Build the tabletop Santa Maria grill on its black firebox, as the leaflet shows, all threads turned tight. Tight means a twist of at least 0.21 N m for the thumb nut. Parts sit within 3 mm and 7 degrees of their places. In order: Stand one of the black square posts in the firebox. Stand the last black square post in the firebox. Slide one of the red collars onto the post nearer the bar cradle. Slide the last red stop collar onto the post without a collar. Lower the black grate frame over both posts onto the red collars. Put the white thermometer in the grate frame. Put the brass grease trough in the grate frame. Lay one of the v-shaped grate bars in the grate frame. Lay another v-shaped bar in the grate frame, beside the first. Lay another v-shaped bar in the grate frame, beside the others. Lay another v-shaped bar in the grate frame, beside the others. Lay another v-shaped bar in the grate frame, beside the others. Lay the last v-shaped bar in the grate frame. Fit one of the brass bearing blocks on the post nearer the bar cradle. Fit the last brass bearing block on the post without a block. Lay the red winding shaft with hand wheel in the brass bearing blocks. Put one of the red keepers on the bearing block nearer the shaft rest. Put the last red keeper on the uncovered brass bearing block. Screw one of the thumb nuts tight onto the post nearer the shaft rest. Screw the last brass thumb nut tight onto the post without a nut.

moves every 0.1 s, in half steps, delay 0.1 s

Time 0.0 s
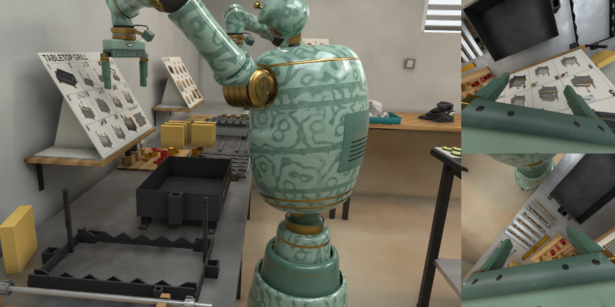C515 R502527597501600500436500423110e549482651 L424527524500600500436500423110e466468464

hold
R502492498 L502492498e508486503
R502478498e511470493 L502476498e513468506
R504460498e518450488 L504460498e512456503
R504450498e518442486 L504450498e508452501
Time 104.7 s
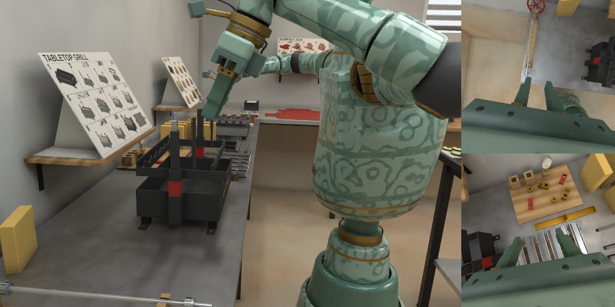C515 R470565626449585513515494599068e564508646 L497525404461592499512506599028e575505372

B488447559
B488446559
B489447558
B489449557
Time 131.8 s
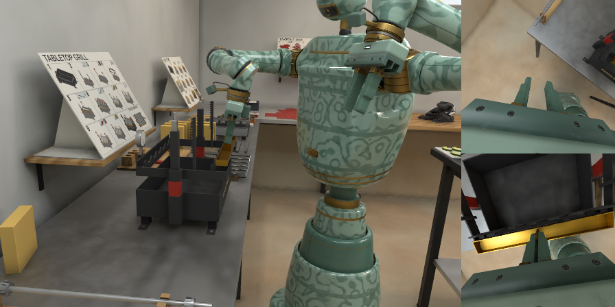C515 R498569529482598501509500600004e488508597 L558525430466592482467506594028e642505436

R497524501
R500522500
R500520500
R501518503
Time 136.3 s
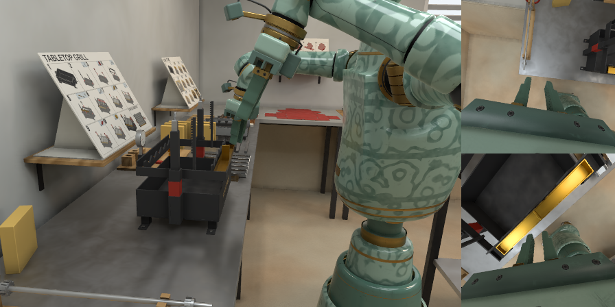C515 R505565522485598511559500581018e530506586 L505525407461592502519506598028e580505369

hold
hold
hold
hold
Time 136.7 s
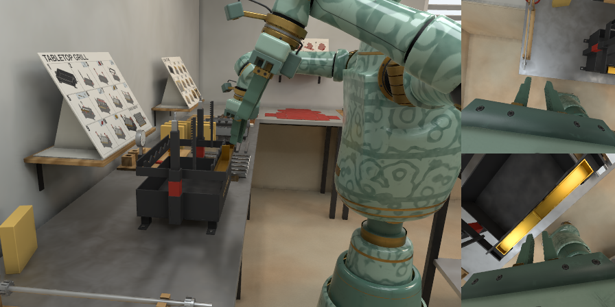C515 R505565522485598511559500581018e530506586 L505525407461592502519506598028e580505369

R502488524500496500528
R505478552502492502500
R505472580502488504500
R507476598502486504500
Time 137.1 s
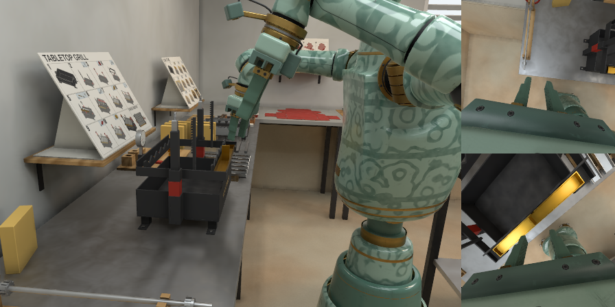C515 R505562532483598511554500584046e533503595 L505525407461592502519506598028e581505369

R508486606502484502500
R508496608502484502500
R508508608502484504500
R510518608502484504500
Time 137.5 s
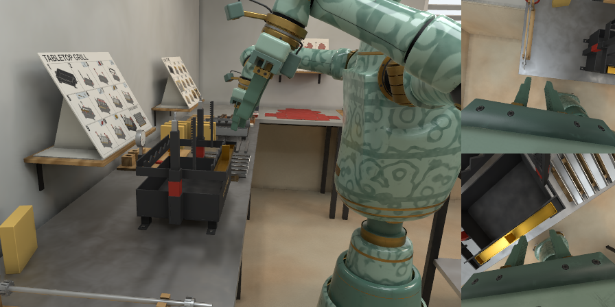C515 R507561554479597509544501590046e545501616 L505525407461592502519506598028e581505369

R510528606502484502500
R507534602502484504500
R507544598502484504500
R509554594502486504500
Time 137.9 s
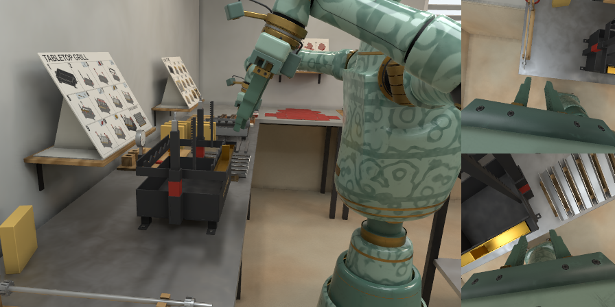C515 R509568575476597507533501594046e561506631 L505525407461592502519506598028e581505369

R506566586502486504500
R503574578502484504500
R502586564502484504500
R499592550503484506500
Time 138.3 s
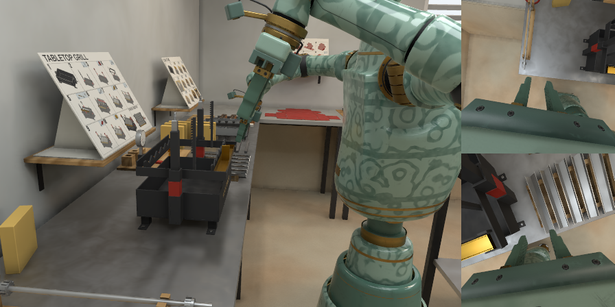C515 R510584592473596506522500598046e574513638 L505525407461592502519506598028e581505369

R497596532503484506500
R496590520500486504500e498526496
R497570510500490504500
R498550504500494504500
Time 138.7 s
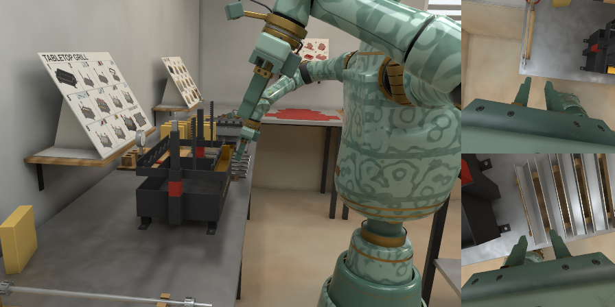C515 R509602597470595504512500599046e575519638 L505525407461592502519506598028e580505369

R498526500500496502500
hold
hold
hold
hold
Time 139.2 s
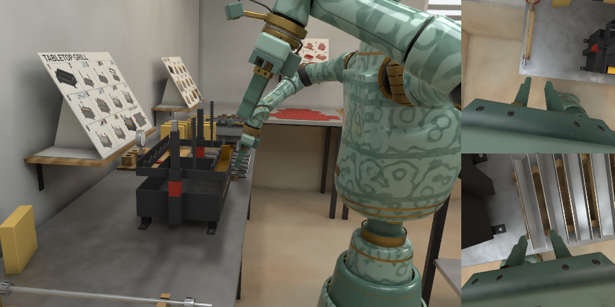C515 R509605597469595503510500599046e574520637 L505525407461592502519506598028e580505369

hold
R500500498
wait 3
R488510497
R475522494498500498500
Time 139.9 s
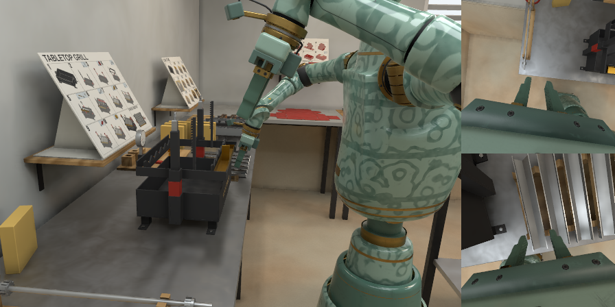C515 R509606597469595503510500599046e573521637 L505525407461592502519506598028e580505369

R473534494
R482538498
R492536499
R498528500
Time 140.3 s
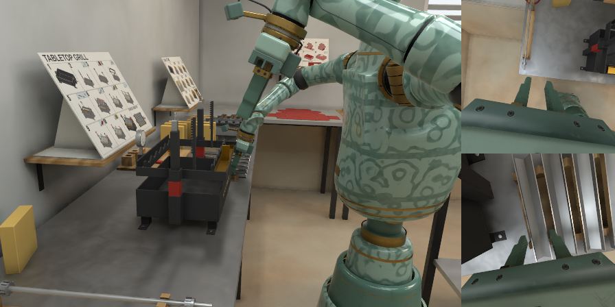C515 R504613596470595502510501599046e568525634 L505525407461592502519506598028e580505369

R500516500
hold
hold
R502500500500502500460
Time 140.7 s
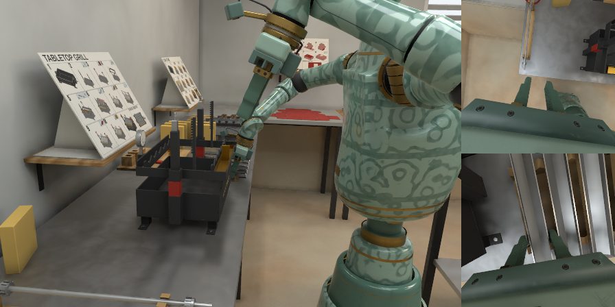C515 R504616596470595502510501600046e568526633 L505525407461592502519506598028e580505369

R502500500500502500460
R502500500500500500465
hold
hold
hold
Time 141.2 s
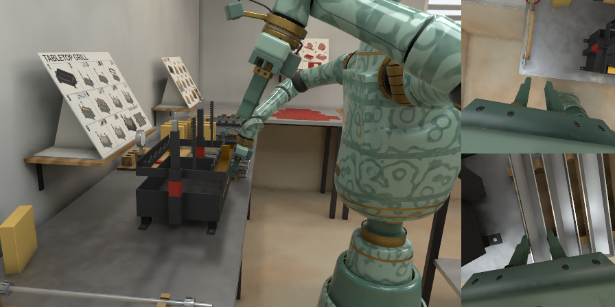C515 R504616596470595503510501599036e568526633 L505525407461592502519506598028e580505369

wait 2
R502474500
R504446500
R510420501
R524406504
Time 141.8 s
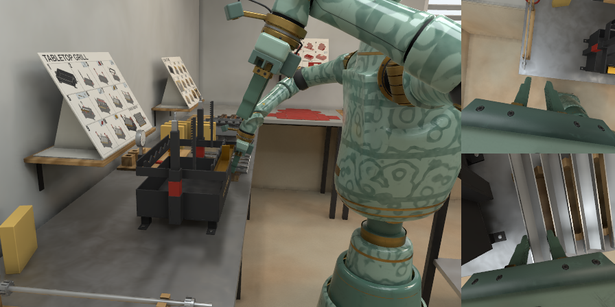C515 R505607596470595503511501599036e571522636 L505525407461592502519506598028e580505369

R532394503
R534390503e546452524
R534390499e542454518
R534392497
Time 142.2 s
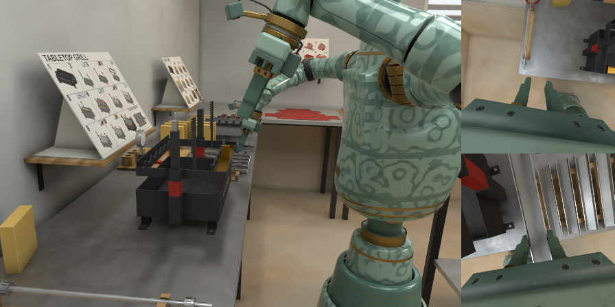C515 R512585597470595503511501599036e581512641 L505525407461592502519506598028e581505369

R532390493
R531388491
R531388485
R528388479
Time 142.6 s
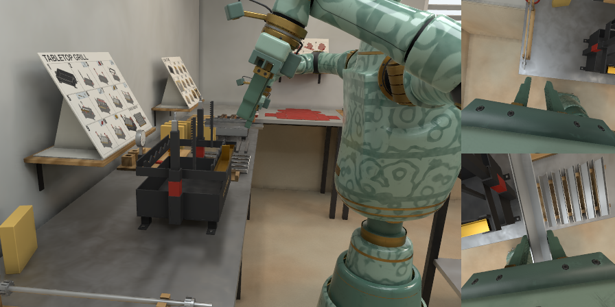C515 R519562595470595503511501599036e587506643 L505525407461592502519506598028e581505369

R524390472
R518394460
R507404441e454452482
R497418422
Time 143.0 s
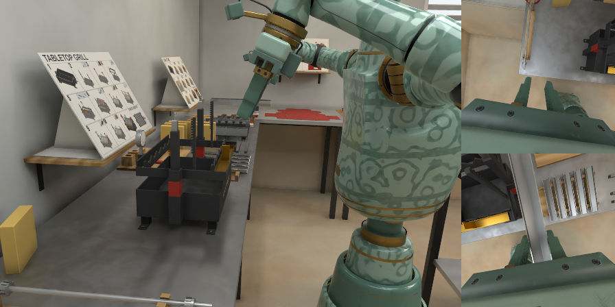C515 R522541587470595503511500599036e583499641 L505525407461592502519506598028e581505369

R483440405
R470464396
R462488395
R458504395498498502500
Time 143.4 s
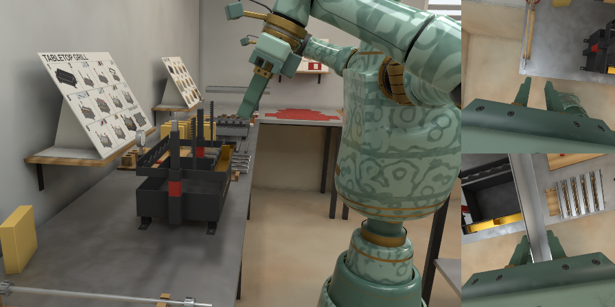C515 R517533567471596504511500599036e563489629 L505525407461592502519506598028e581505369

R456518398
R453528400
R451536404
R451540406
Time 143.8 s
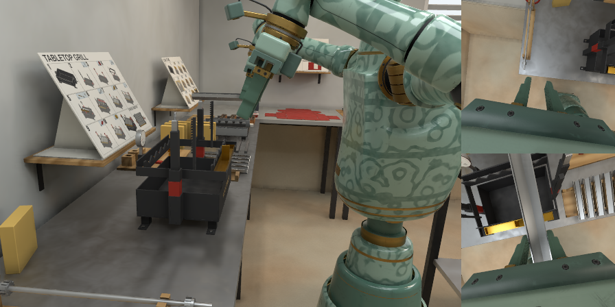C515 R507538546471596503510500599036e545490612 L505525407461592501519506598028e581505369

R451540406
R451542406
R451542406
R451544408
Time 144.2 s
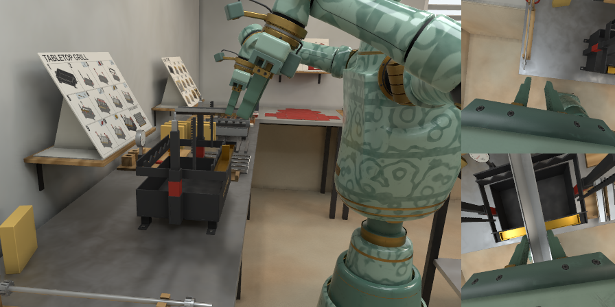C515 R497547526471596503510500599036e533494593 L505525407461592501519506598028e581505369

R452544410500498504500
R452546412
R454548416
R459550425
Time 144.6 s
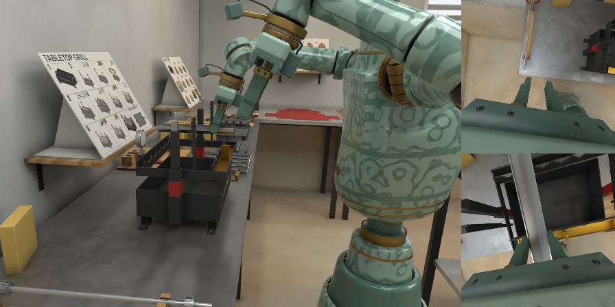C515 R487557507471595503510499600036e528501573 L505525407461592502519506598028e581505369

R471544446
R481534468
R491518487
hold
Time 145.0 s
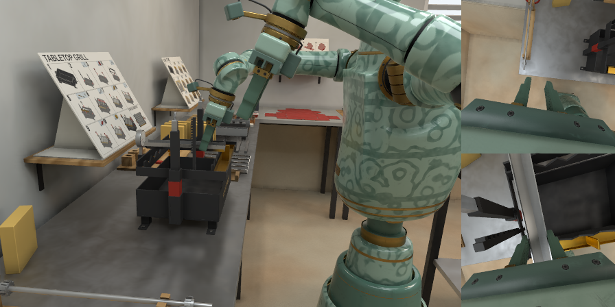C515 R482565499470595503509500600036e527506563 L505525407461592502519506598028e581505369

hold
hold
R500498500
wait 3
R498514500
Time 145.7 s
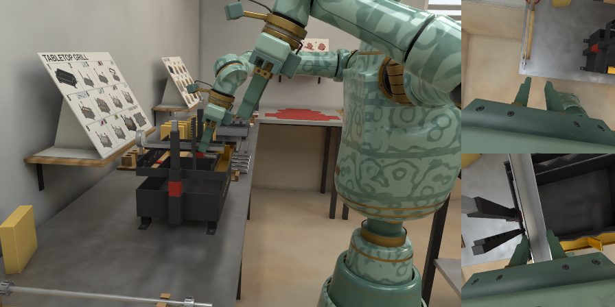C515 R482565499470595503509500600036e527506563 L505525407461592502519506598028e581505369

R496532500
R494538503
R494532503
R496526500
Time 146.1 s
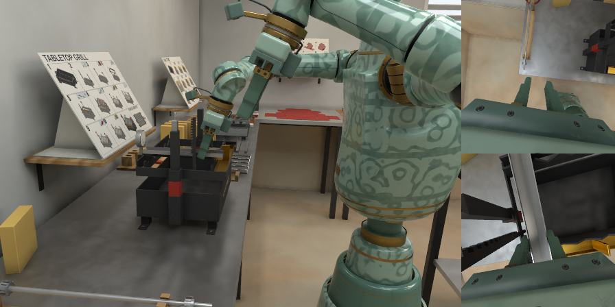C515 R481572499470595503509500600036e527511562 L505525407461592502519506598028e581505369

R498522500
R498512500
hold
hold
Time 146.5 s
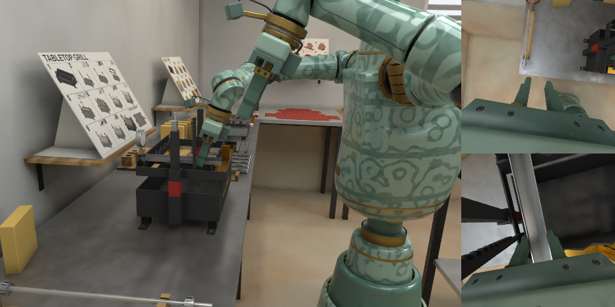C515 R480575499469595503509500600036e527512562 L505525407461592502519506598028e581505369

hold
R500502500500500500510
R500500500500500500506
hold
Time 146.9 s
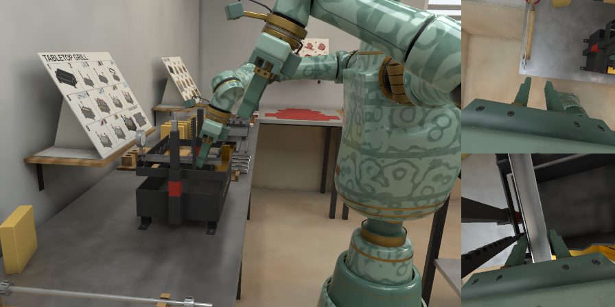C515 R480576499469595503509500600042e528513562 L505525407461592502519506598028e581505369

hold
hold
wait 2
R504476500
R514452501
